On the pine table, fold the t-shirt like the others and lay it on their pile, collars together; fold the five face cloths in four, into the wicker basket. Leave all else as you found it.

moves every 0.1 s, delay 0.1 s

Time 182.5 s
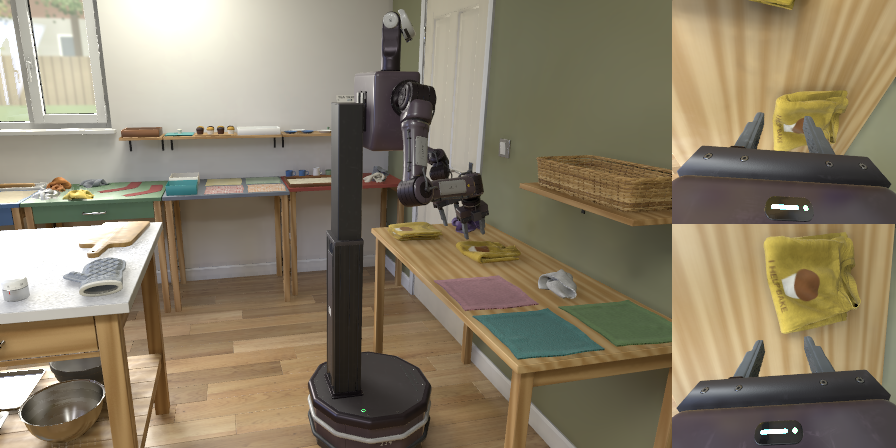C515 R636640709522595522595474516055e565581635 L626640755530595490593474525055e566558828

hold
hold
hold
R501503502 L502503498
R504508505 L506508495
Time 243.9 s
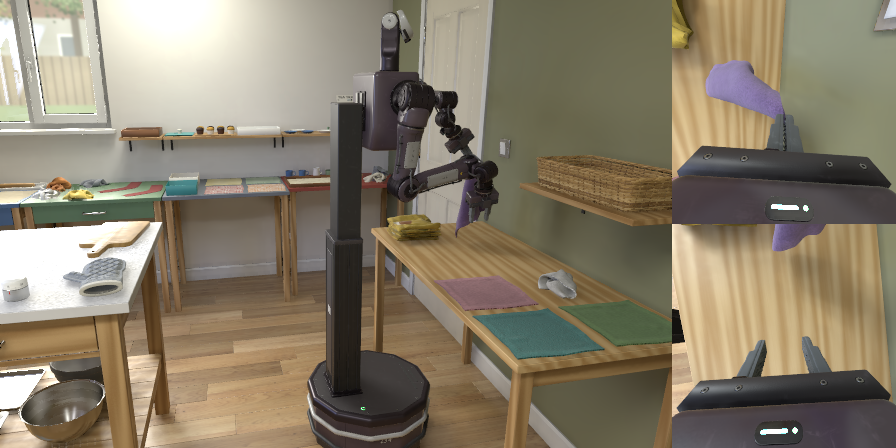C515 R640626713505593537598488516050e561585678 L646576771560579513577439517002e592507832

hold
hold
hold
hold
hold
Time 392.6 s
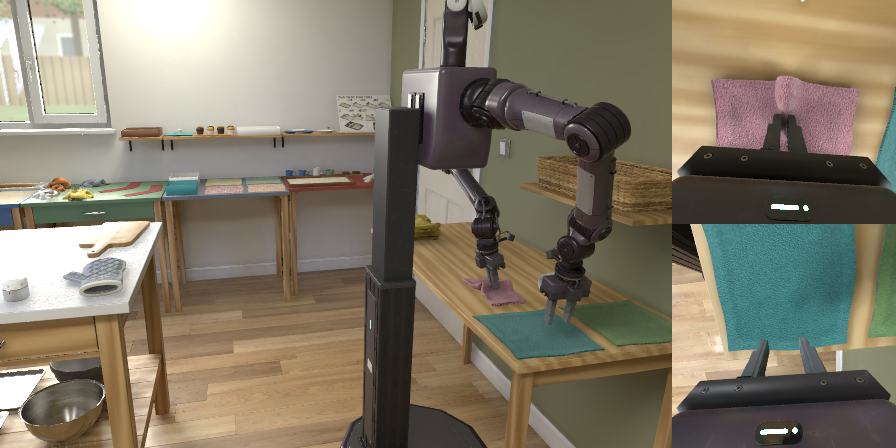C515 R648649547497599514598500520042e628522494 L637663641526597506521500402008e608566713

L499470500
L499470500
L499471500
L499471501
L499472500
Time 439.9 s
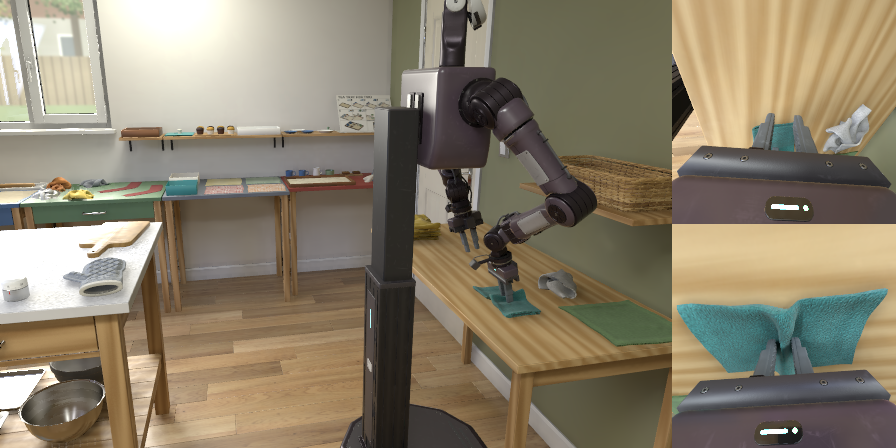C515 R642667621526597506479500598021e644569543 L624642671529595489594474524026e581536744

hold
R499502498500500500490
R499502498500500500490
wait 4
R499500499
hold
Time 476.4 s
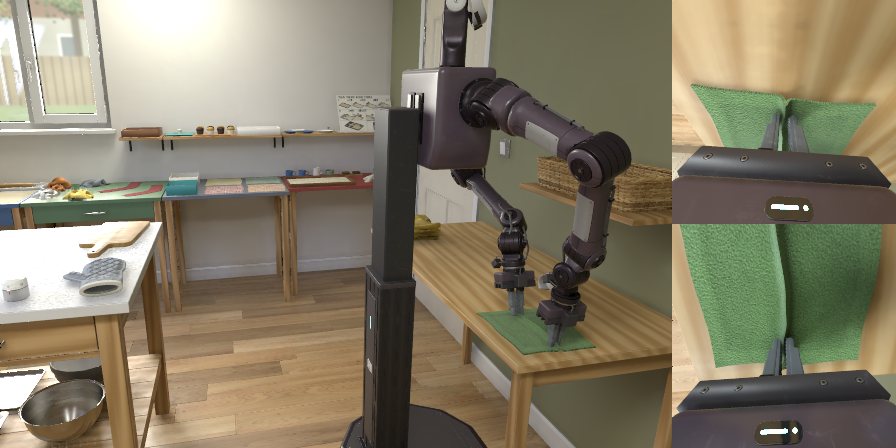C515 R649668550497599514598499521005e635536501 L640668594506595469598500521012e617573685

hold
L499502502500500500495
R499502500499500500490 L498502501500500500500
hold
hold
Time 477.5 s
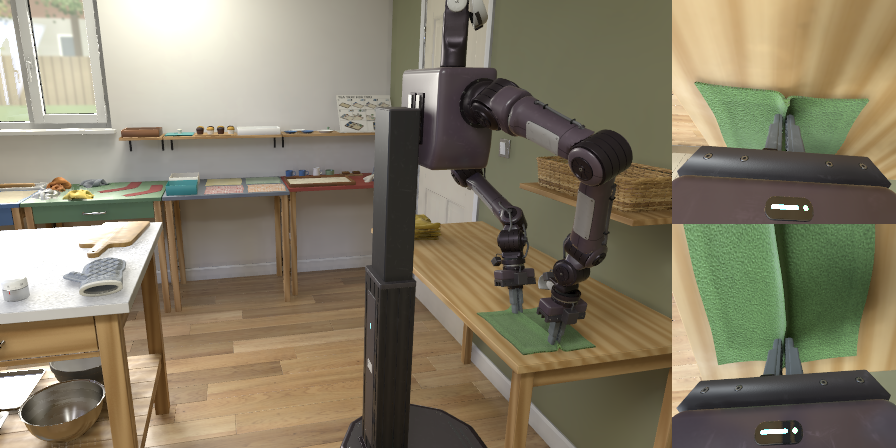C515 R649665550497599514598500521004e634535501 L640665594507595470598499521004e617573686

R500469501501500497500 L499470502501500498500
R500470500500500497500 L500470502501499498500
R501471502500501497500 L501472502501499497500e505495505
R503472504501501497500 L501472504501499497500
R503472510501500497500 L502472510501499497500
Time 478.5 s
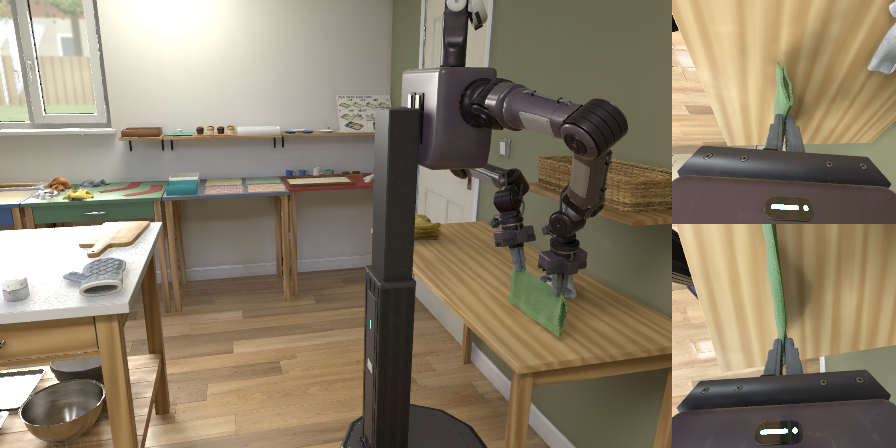C515 R653635562509598516597488519004e626520493 L643635605518594472596488524004e617568700

R504497526501500497500 L505497526501499497500
R504499526501501497500 L504499526501499497500e495489523
R503500527500501497500 L503500527500499497500e493487524
R503500529500500497500 L503500529500499497500e490488525
R503499530500500496500e521515515 L503500531501499497500e489488525
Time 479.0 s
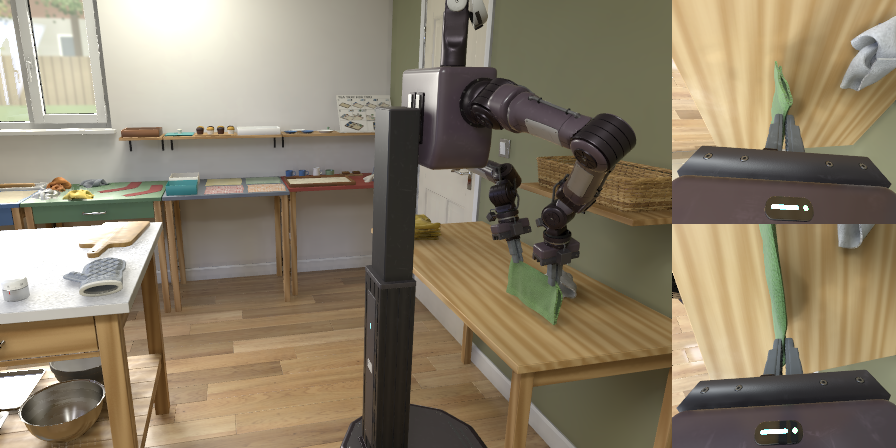C515 R656634576514597517597483518004e633527498 L646634620523594474595483525004e614563713

R503499531501501496500 L503500531501499497500e488487524
R503500531501501497500 L503500532501499497500e486485524
R502501531500500497500 L502501532501499497500
R502501533500500497500 L502501534501499497500
R501501534501501497500 L502501535500499497500
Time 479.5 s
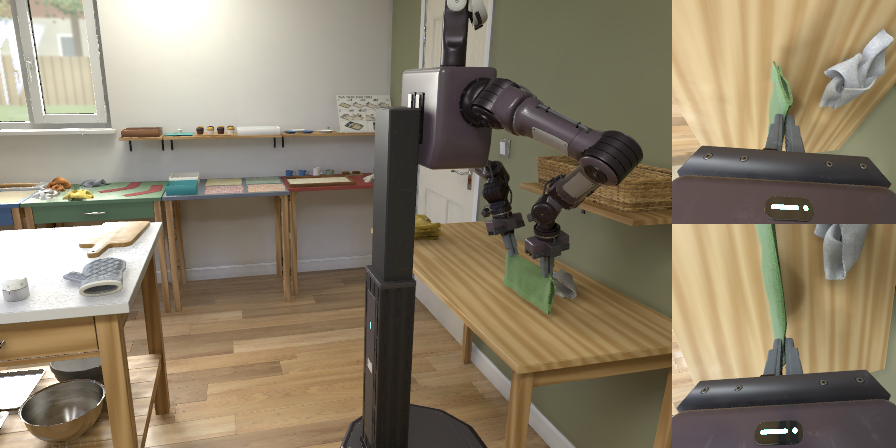C515 R658635593520596518596477517004e644536508 L648635637528593475594478527004e606555726

R501500534501501497500 L502501534500499497500
R501500531500500497500 L501501531501499497500
R501501524500500498500 L500501524
R500501515 L500501516500499498500
R500500507 L500500507
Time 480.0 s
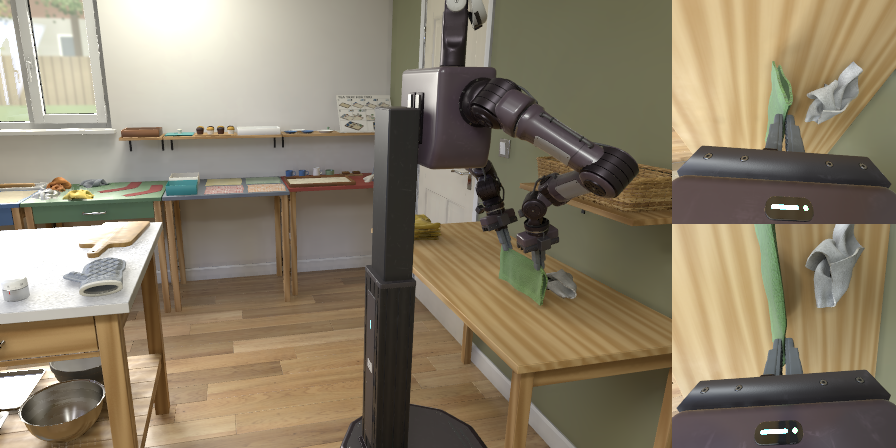C515 R659635609523595519595473517004e652546521 L650635653532592476593474528004e596547736

R500499501500500499500
R499499499
hold
hold
L499500501
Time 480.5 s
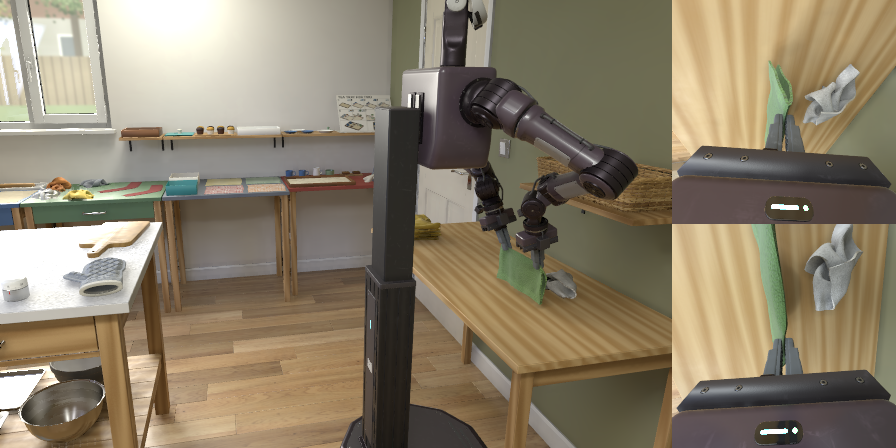C515 R659635611524595519595473517004e653547523 L650635654533591476592474528004e595546737

R499500499
R500500498
hold
hold
hold
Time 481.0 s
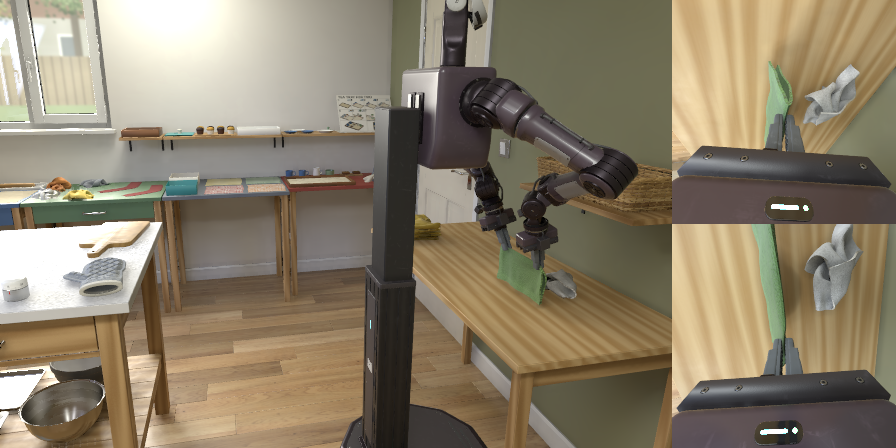C515 R659635610524595519595473517004e652547523 L650635654533591476592474528004e594546737

hold
hold
hold
hold
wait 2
R498504500500500499500 L499504501501500499500
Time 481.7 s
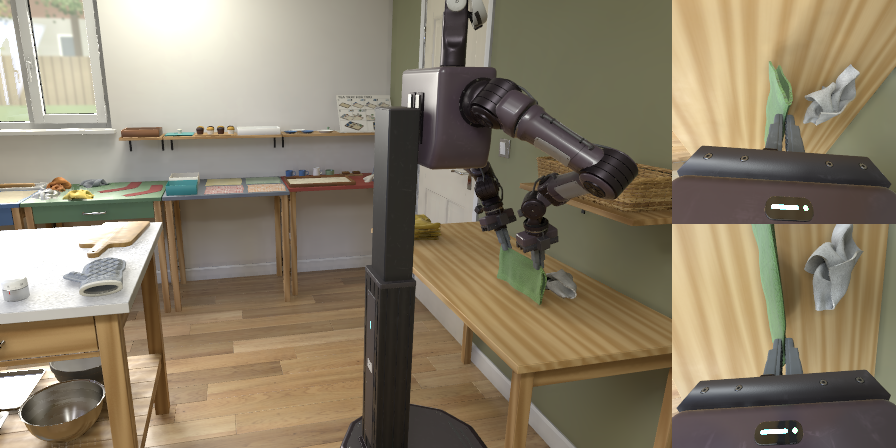C515 R659635610524595519595473517004e652547523 L650635654533591476592474528004e594546737

R497509501 L497509502
R493513501501501498500 L493513502501499498500
R489514501501501497500e499504502 L489514501
R482512498501500496500 L482512498501499497500
R477509496501500496500 L477509496501499496500e491502501
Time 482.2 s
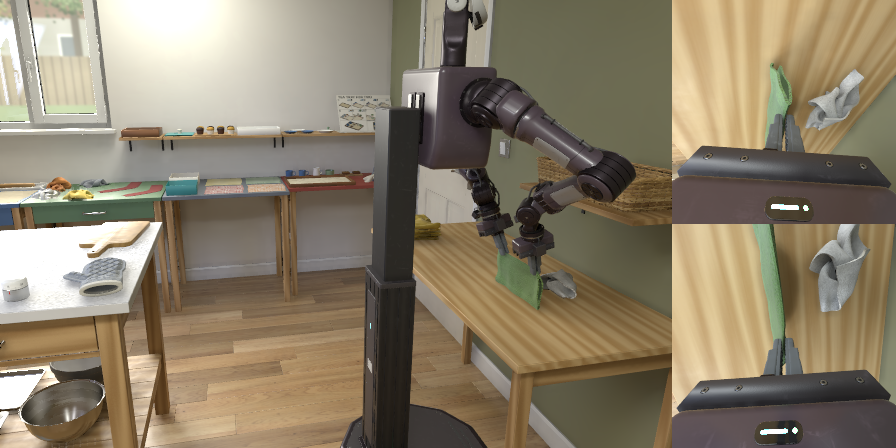C515 R657641611526595519594471516004e652549523 L647641655535591477592472529004e593548737

R475509494501501496500 L475509495501499495500e491503500
R476510495501501495500 L476510495501498495500
R478512495501501495500 L478512495501498495500
R479514495501501495500 L480514496501498495500
R482516496501501495500 L481516496501498495500
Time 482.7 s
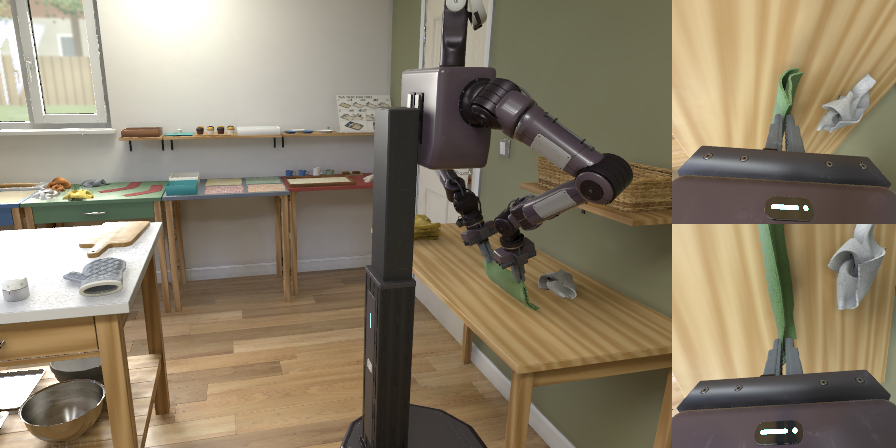C515 R644647609533592520592464514004e651550524 L635647652542588480589465530004e588551736

R484517496501501495500 L483517496501498495500
R485518496501501494500e502515523 L485519497501498495500
R486520496501501494500e495520520 L486520497501498495500
R488521496502501495500e492520517 L488519497501499495500
R491519498502501495500e489519513 L490518498501499495500
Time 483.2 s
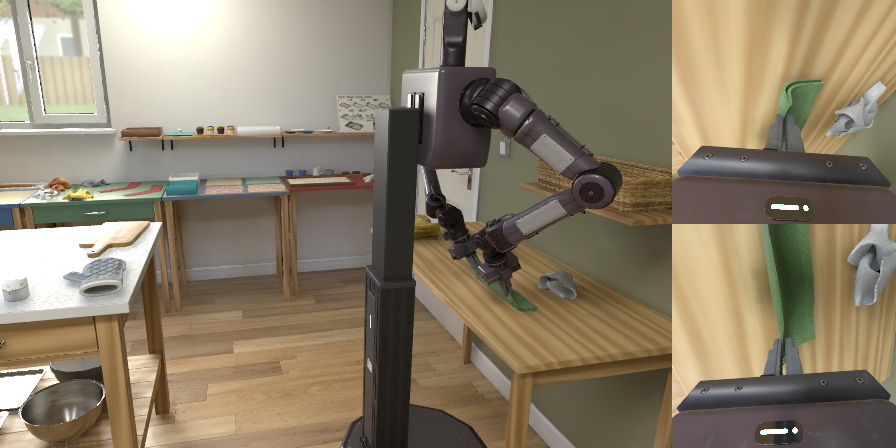C515 R636657607542588521589455513004e653557536 L626657651550585482584457532004e586559730

R493514499e489515508 L494515499501499496500
R496509499500501498500e492509504 L497510500501499498500
R499505499500500498500e495505502 L498505500
Re498502500
L499500500
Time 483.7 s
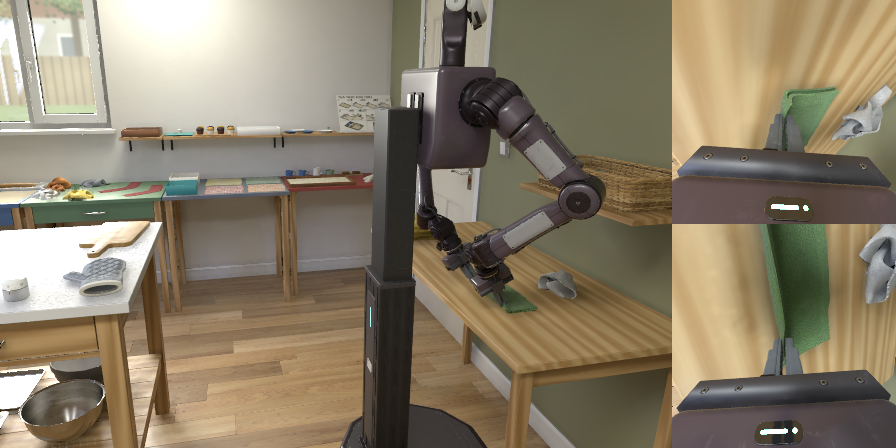C515 R633664606546586522586450511004e649564540 L624664650554582484582453533004e585564726

R499499500
hold
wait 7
R499500499500500500522 L499499500500500499522
hold
L499500500
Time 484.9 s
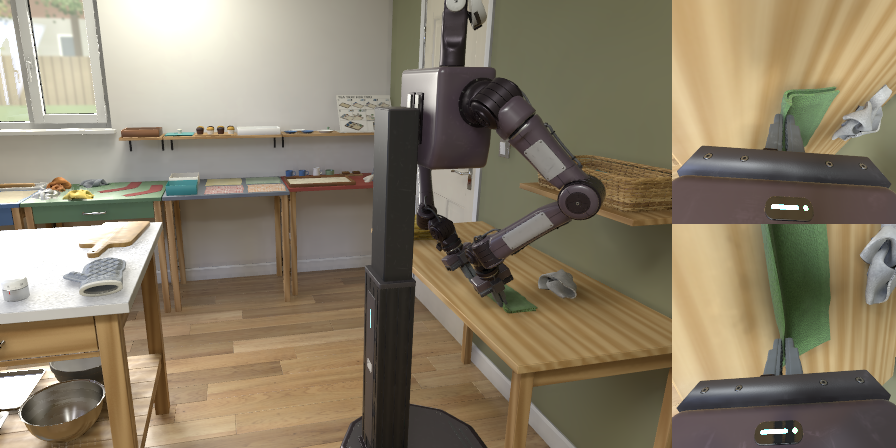C515 R633664606546586523586451512004e649564540 L623664650555582484582452533004e585564726

hold
R500499500
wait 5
L500499499
hold
hold
L499500499
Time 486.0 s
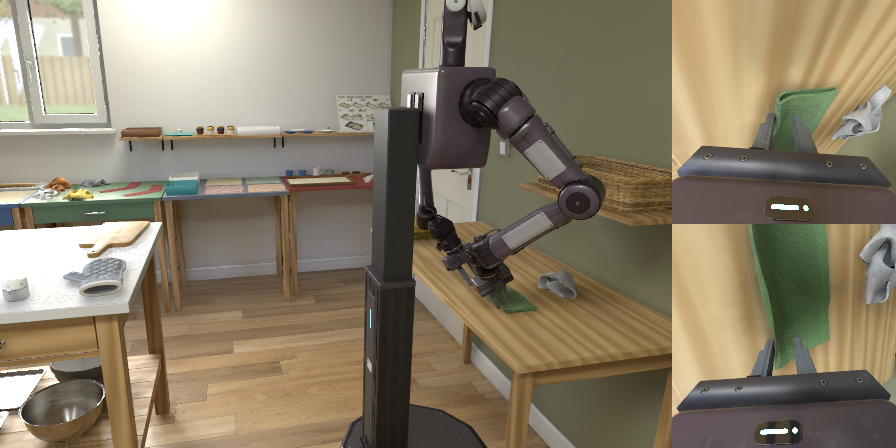C515 R633664606546586523586450512026e649564540 L624664650555582484581452533026e585565725

hold
L498499500
R496495498 L496494501
R493490497e496501493 L493490501
R492487496e493502490 L491488502
R492487495e493502491 L490487502
R492487496e493502492 L491487502
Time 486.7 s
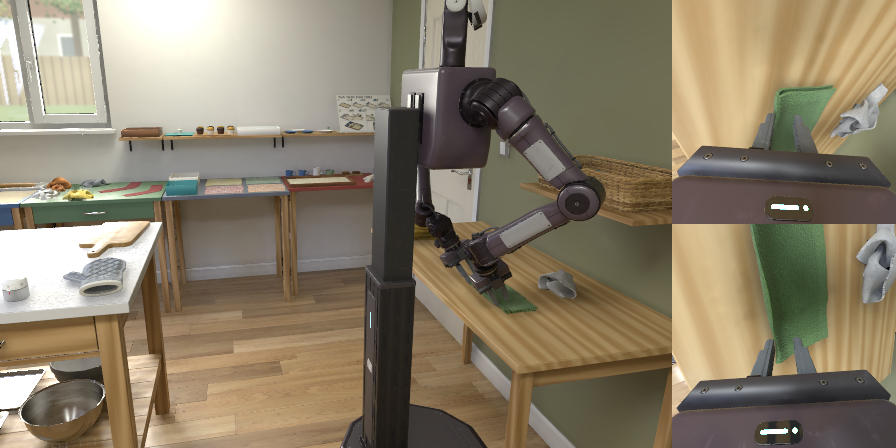C515 R631661605546586522586451512026e647564538 L621661651555582484581452533026e584563727

R493487496e493502493 L492488502
R496492498e495501496 L495492501
R498497499
L499500500
hold
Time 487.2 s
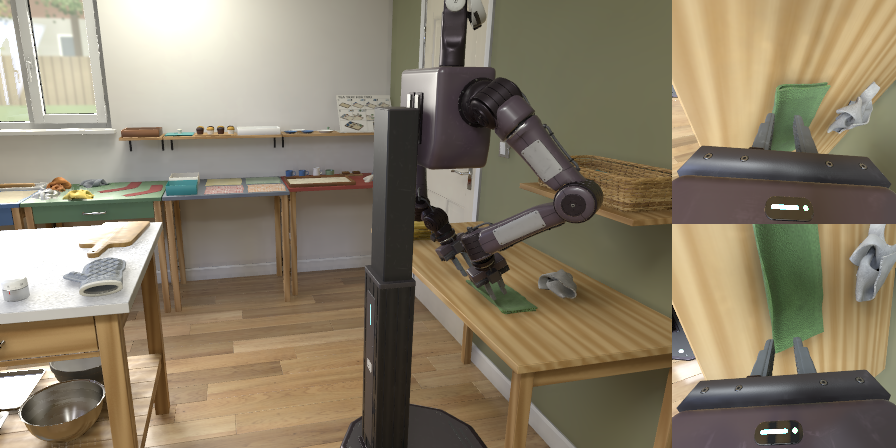C515 R628656604546586522586451512026e645565535 L618656652555582484581452533026e582561729

L499499499500500500524
R500498498 L500497498502502501500
R501496496500500501500e497496488 L502494496503505501500
R503494492500500502500e493492477 L505490494505508501500
R504493488499500503500e491489472 L505487492508511502500
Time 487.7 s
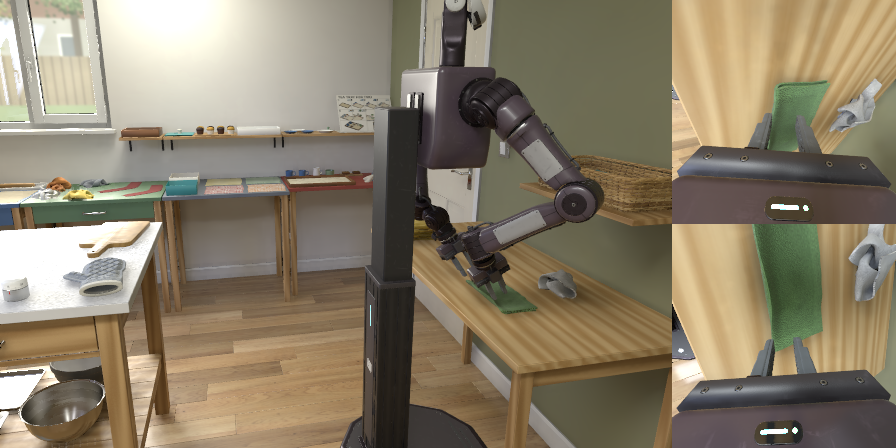C515 R629655603546586522586451512026e644564533 L619655651554583484583452529040e583560730

R505491486499500503500e491486470 L507486491510514503500
R506490486500500503500e490483469 L507486490510515503500
R506491486500499504500e489481470 L508486490510515503500
R506492486499499504500e492480474 L507488491510515503500
R506492486499499503500 L507491492510515503500
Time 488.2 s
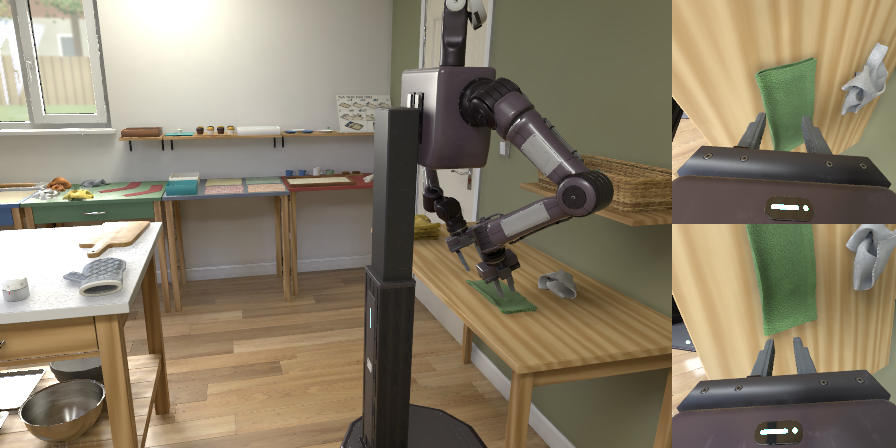C515 R632650596540589522589457513026e639556517 L623647646545588486589454498050e589558731

R506492486499500503500 L507492492510515503500
R506494487499500503500 L507495492509515503500
R506494487500499503500 L507498491509515503500
R506494487500499503500 L507499492509516502500
R506495487500500503500 L507500492508517502500
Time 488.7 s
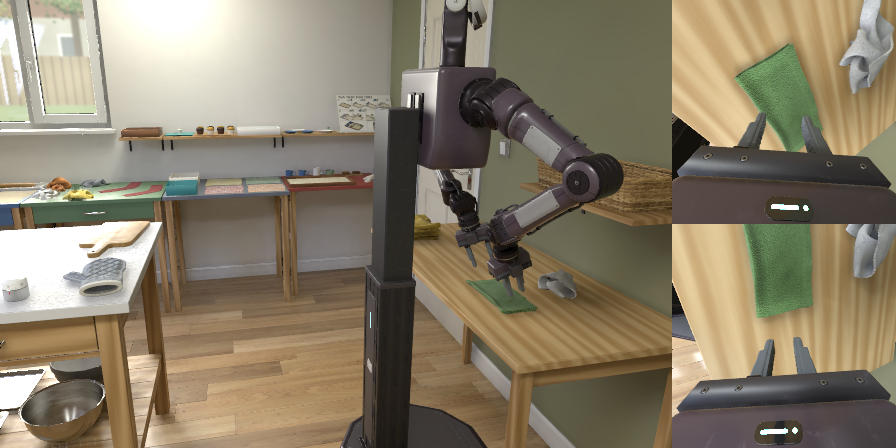C515 R636647588534592521592463514026e636545507 L627644641537593491586462465050e593559729

R506496487499500503500 L507501492508516502500
R506495488 L506501492508516502500
R506495487499500502500 L507501492508517502500
R506495488499499503500 L507502492508516502500
R506496488 L507503492508516502500
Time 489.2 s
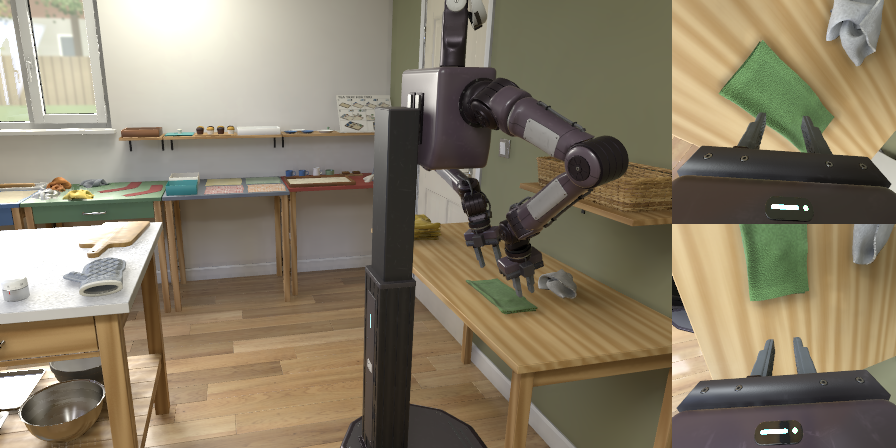C515 R640644581530593520593467515026e633536501 L632644637531595495571473434050e593566722

R506496488500500502500 L507504493508516502500
R506496488500500503500 L508505493508516502500
R506497488 L508506493508516502500
R505498489499500502500 L507507493508516502500
R505498490499500502500 L506507494507515502500
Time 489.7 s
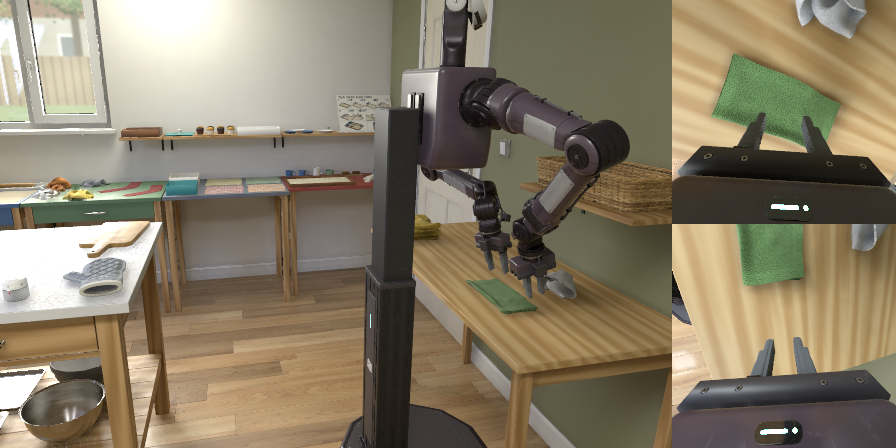C515 R644642574525595520595471516026e630529497 L637647633527596501547488413050e595573711

R504498492 L505506496506511501500
R502499496500499501500 L503504497504507500500
R500499498 L501502499502504500500
hold
hold
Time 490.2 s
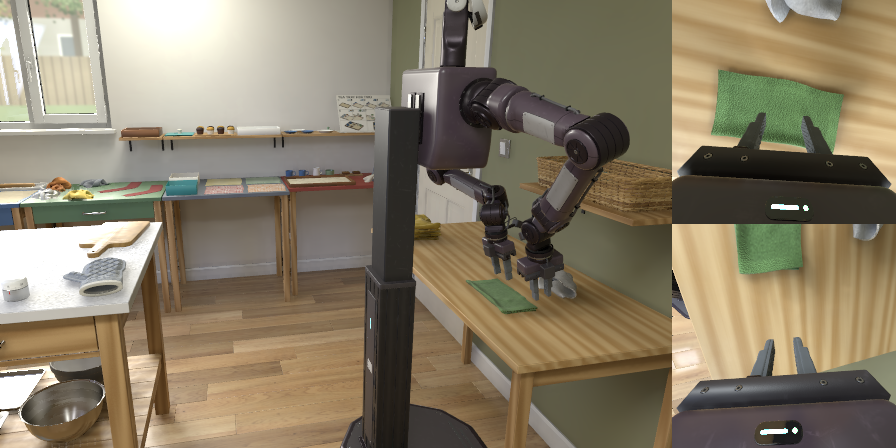C515 R646642570523596519595474517026e629526496 L640650630526597506530498405050e599575705

hold
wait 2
R499500501
R499500502 L498500501
hold
hold
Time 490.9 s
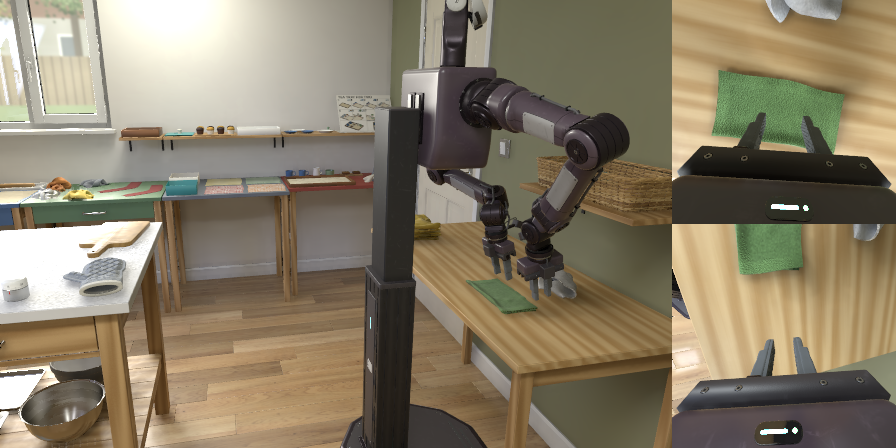C515 R646642570523596519595474517026e629526496 L640650630526597506530498405050e599575705

hold
L499506502
L499513502500499500500
L500518502
L499522502501499500500
L499524503
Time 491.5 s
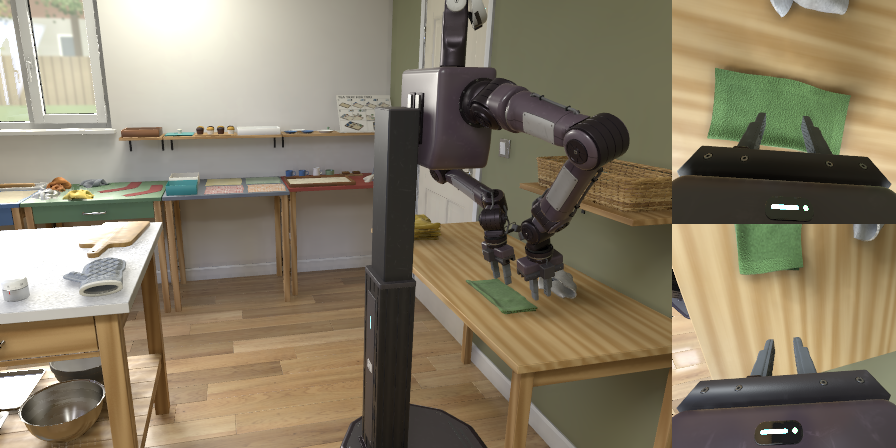C515 R646642570523596519595474517026e629526496 L640655631525597506531498405050e602574706

L499523503501499500500
L499519503
R498499501 L499514502
L499508502500500500500
L499503501
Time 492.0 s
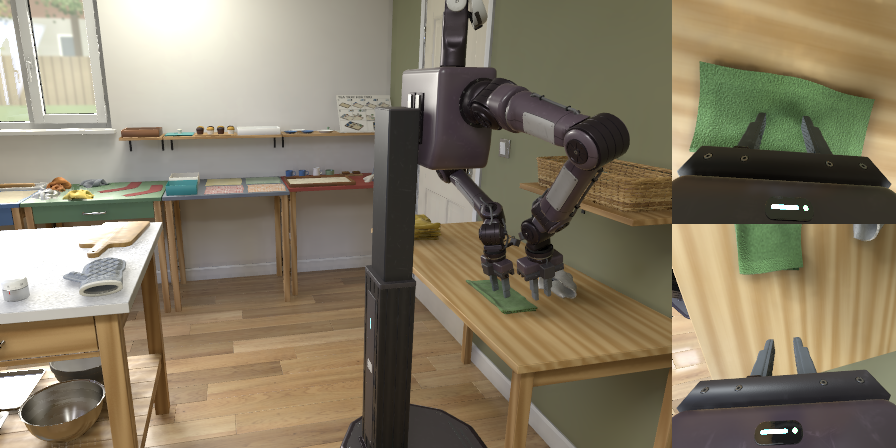C515 R646642570523596519595474517026e629526496 L640667632525596508532499405050e607573703

hold
hold
L499502501500500500490
hold
hold
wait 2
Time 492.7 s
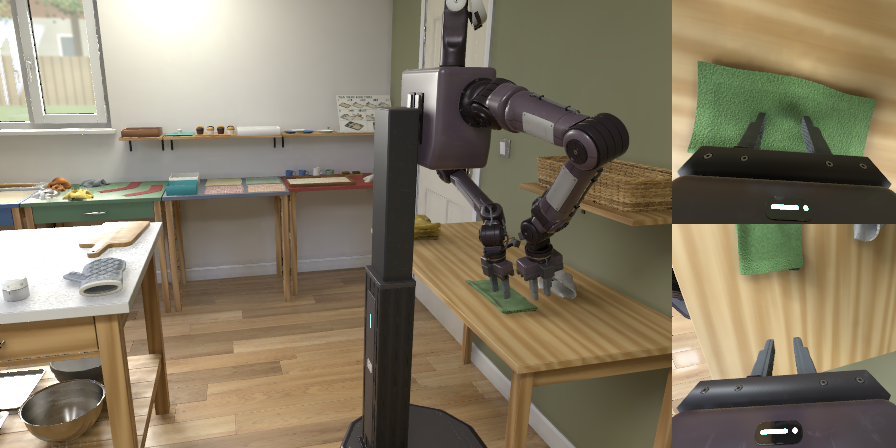C515 R646642570523596519595474517026e629527496 L640667632525596508532500405050e607573703

hold
hold
hold
L498502501500500500490
hold
L498502501500500501497
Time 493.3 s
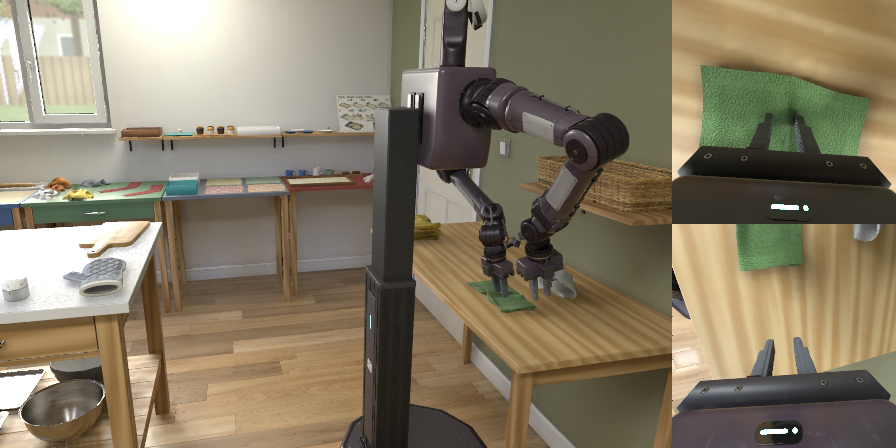C515 R646642570523596519595474517026e629526496 L640667632525596508533500405031e607573703

hold
L498502502500500500500
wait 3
L498502501500500500490
hold
hold
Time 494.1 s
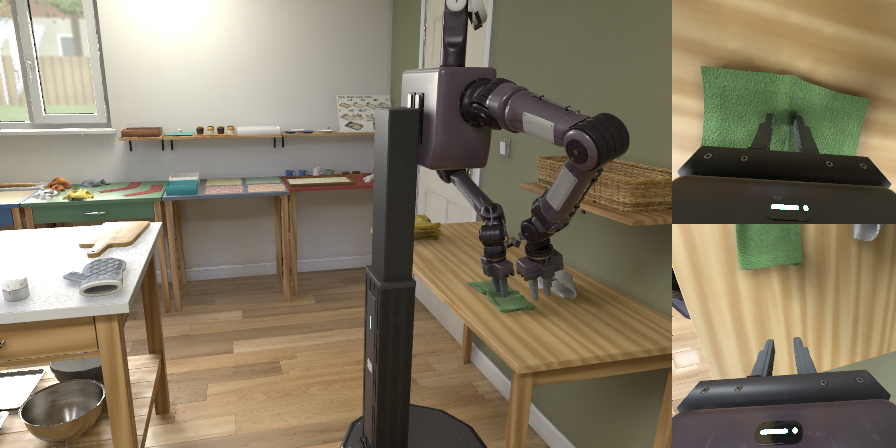C515 R646642570523596519595474517026e629526496 L640667632525596508533500405028e607573703

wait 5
L498502502500500500491
L498502502500500500491
L499502501500500500491
hold
L498502502500500501494
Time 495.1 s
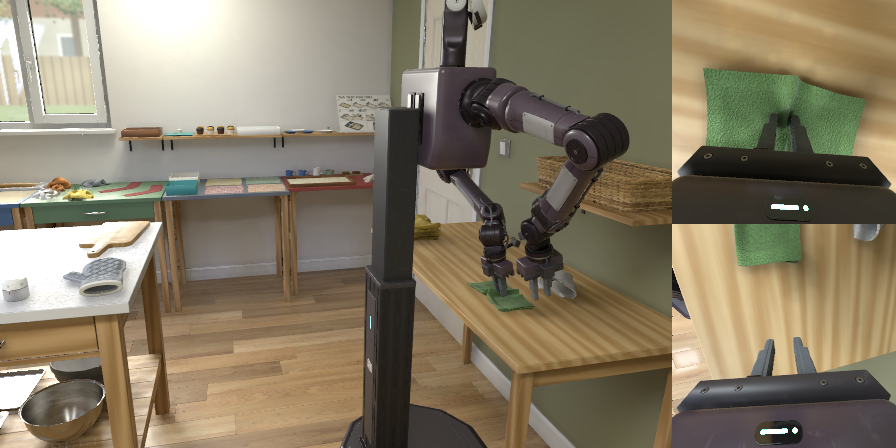C515 R646642570523596519595474517026e629526496 L640667632525596508533500405012e607573703

L498502501500500501495
L498502501500500500500
hold
hold
L498502501500500500490
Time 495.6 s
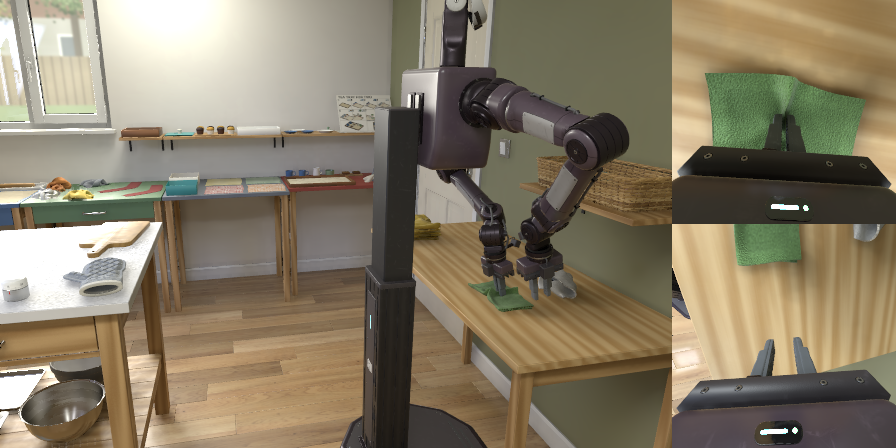C515 R646642570523596519595474517026e629526496 L640667632525596508532500405006e607573703

hold
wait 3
L499502501500500500515
hold
hold
L498502501
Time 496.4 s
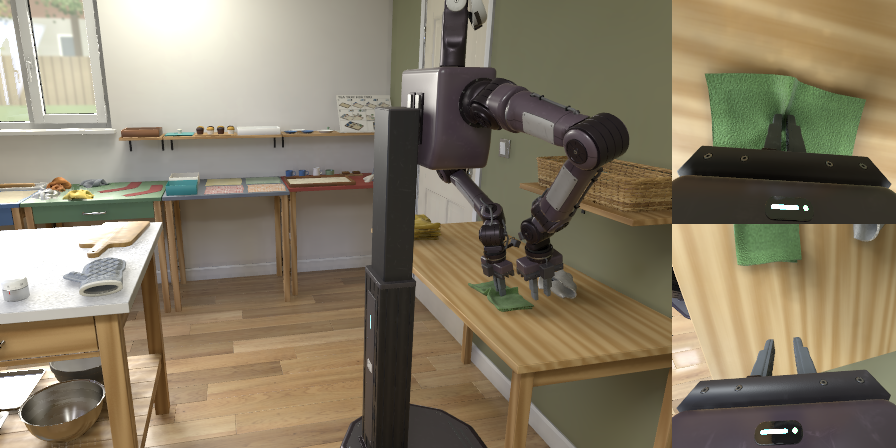C515 R646642570523596519595474517026e629526496 L640667632525596508532500405013e607573703

hold
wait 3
L498502501500500501516
hold
hold
hold
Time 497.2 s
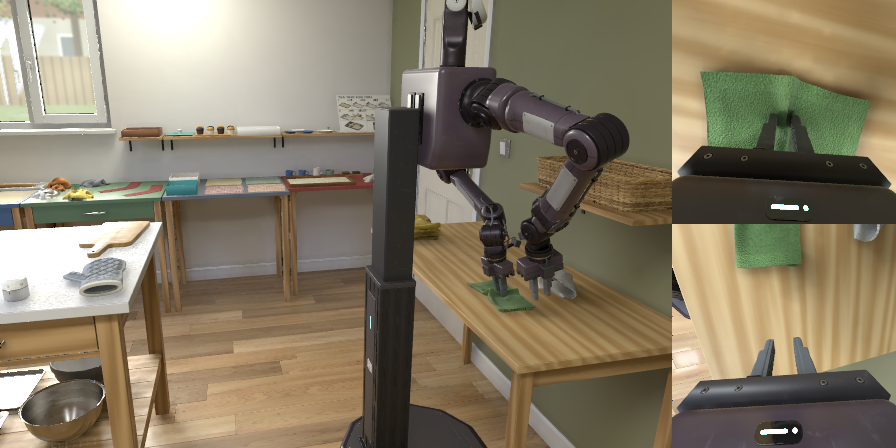C515 R646642570523596519595474517026e629526496 L640667632525597509532500405020e607573702

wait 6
L498502501500500500521
hold
hold
hold
hold
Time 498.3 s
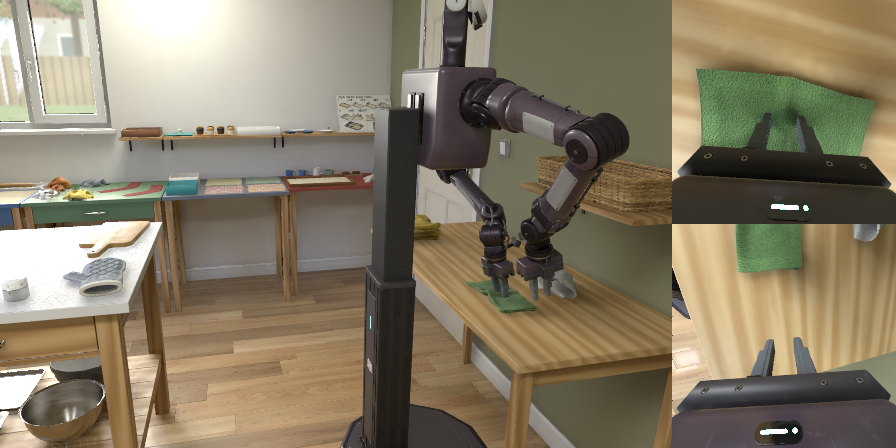C515 R646642570523596519595474517026e629526496 L640667632525597509532500405035e607573702

hold
hold
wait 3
L498498501
L498493501
L498491501
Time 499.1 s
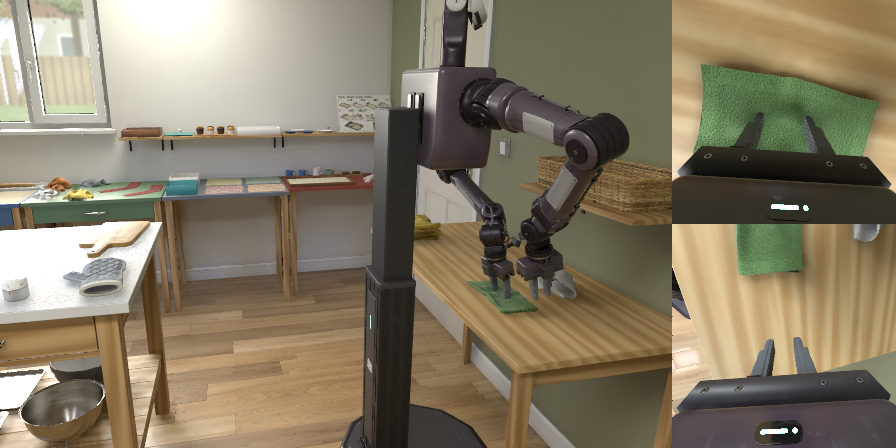C515 R646642570523596519595474517026e629526496 L640667632525597509532500405056e607573703

L499490501
L499493501
hold
hold
hold
L500500498500507500505
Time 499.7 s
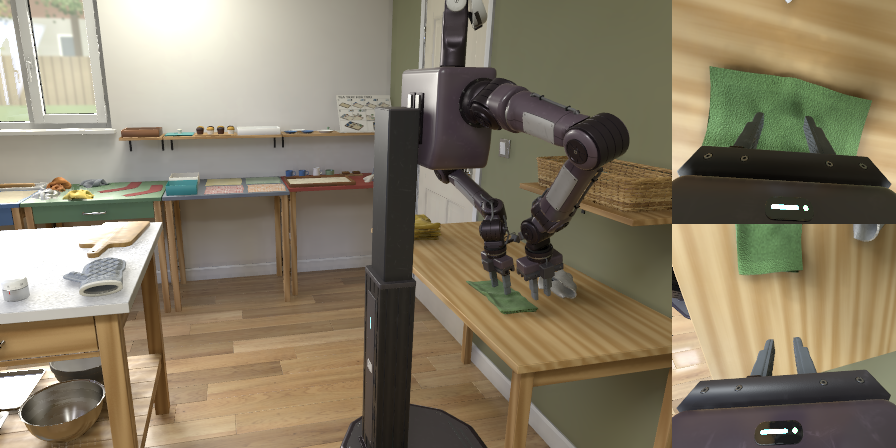C515 R646642570523596519595474517026e629526496 L640663632524597509532500405056e605573704

L500501497500512500500
L500503499500509499500
L499506500
L498510500
L498511501
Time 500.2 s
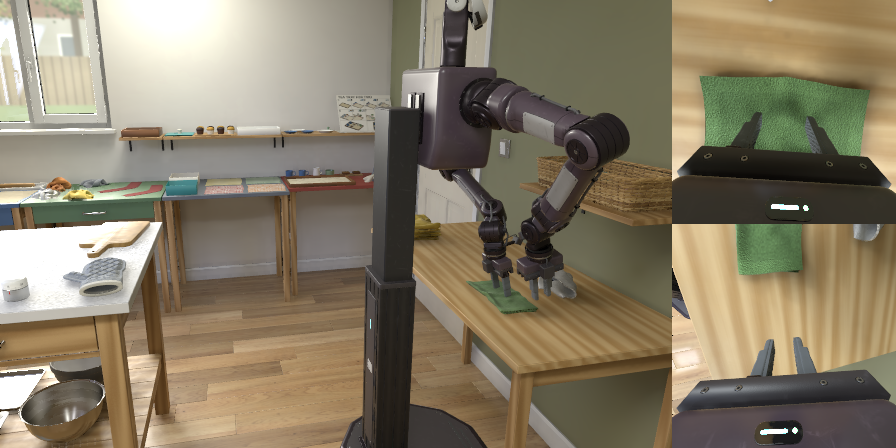C515 R646642570523596519595474517026e629526496 L640665631526596506521500402061e609571704

L499507501
hold
hold
hold
L499503501500500501490
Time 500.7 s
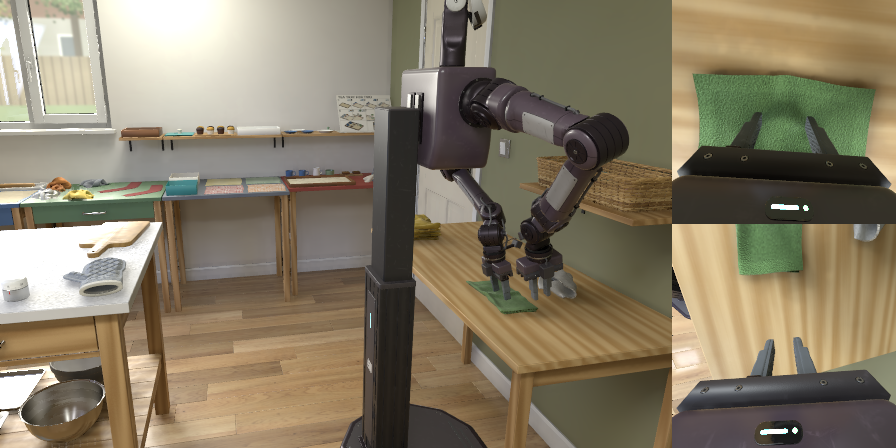C515 R646642570523596519595474517026e629526496 L640667631526596506521500402061e610571703

hold
hold
hold
hold
L499503502500500500497
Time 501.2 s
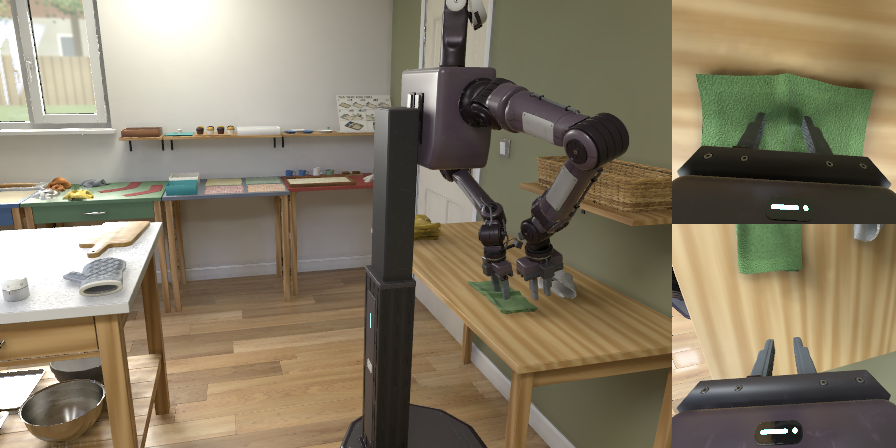C515 R646642570523596519595474517026e629526496 L640667631525597505521500402051e610572703

hold
hold
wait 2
L498503502500500500490
hold
hold
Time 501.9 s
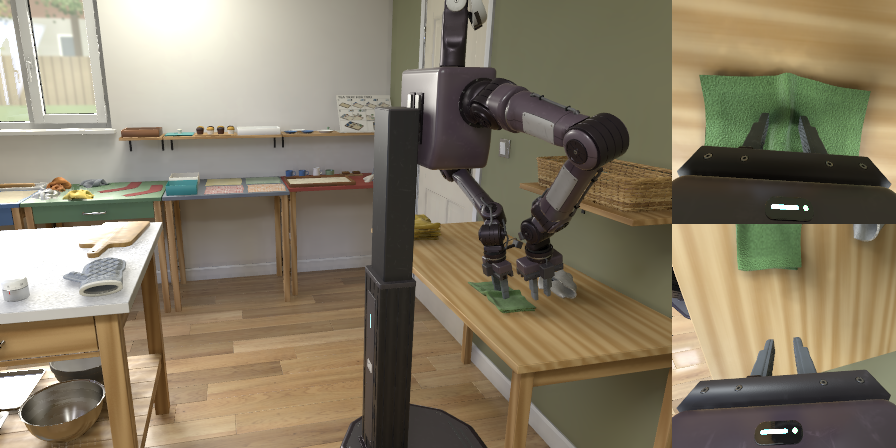C515 R646642570523596519595474517026e629526496 L640667631525597505521500402039e610571703

hold
hold
hold
L499503502500500500490
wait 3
L498503502500500500497
hold
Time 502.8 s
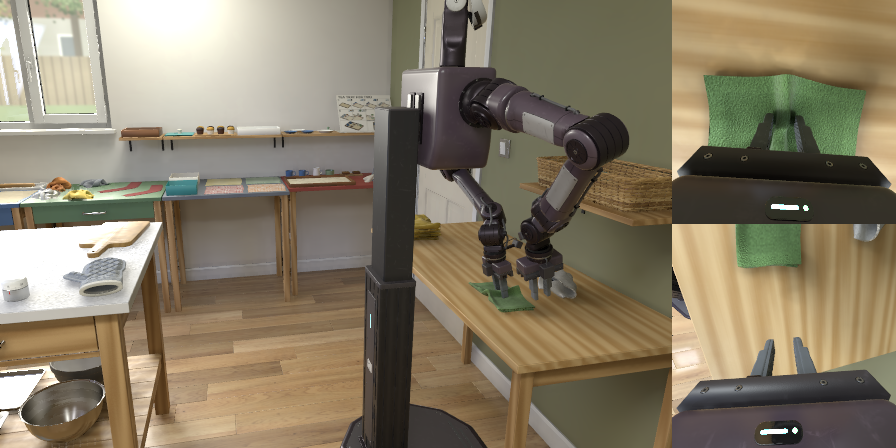C515 R646642570523596519595474517026e629526496 L640667631526597505521500402030e610571703

hold
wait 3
L498503502501500500490
hold
hold
hold
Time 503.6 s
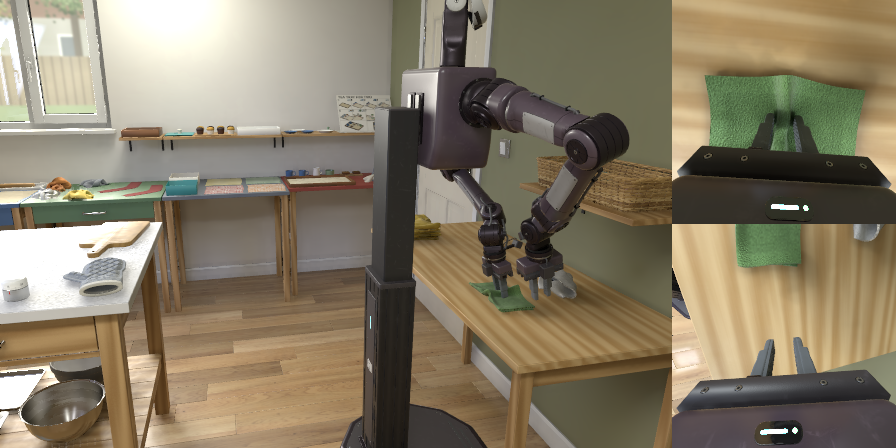C515 R646642570523596519595474517026e629526496 L640667631526596505521500402027e610571703

hold
hold
hold
hold
L498503502500500500491
L498503502500500500491
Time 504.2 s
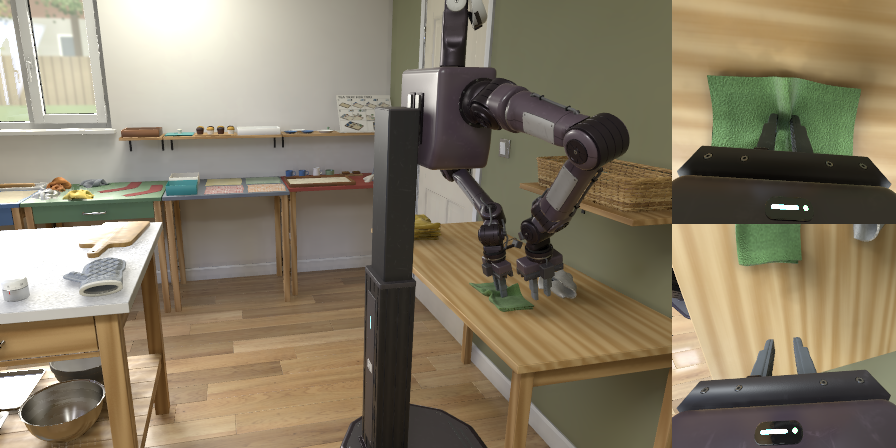C515 R646642570523596519595474517026e629526496 L640667631526596505521500402013e610571703

L499503502500500501494
L499503502500500501494
L498503502500500500495
L498503502500500500495
L498503502500500500495
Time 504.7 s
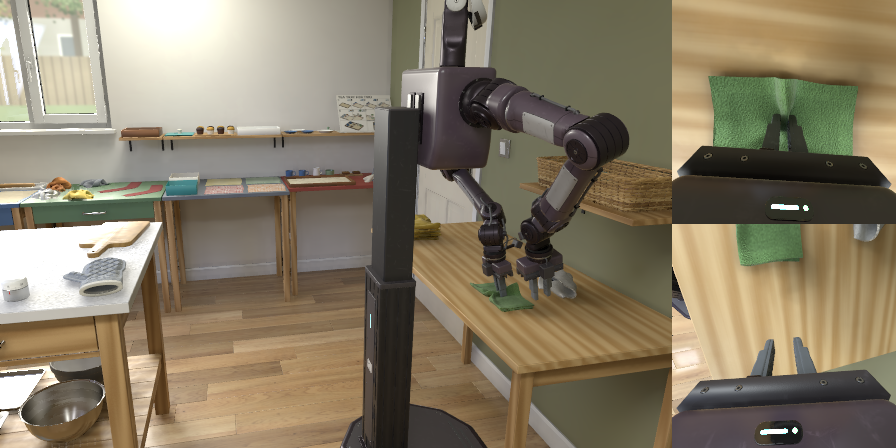C515 R646642570523596519595474517026e629526496 L640667631526596505520499402010e610571703

hold
hold
L498497502
L499489502
L499478502499499500500
L499468501497499500500
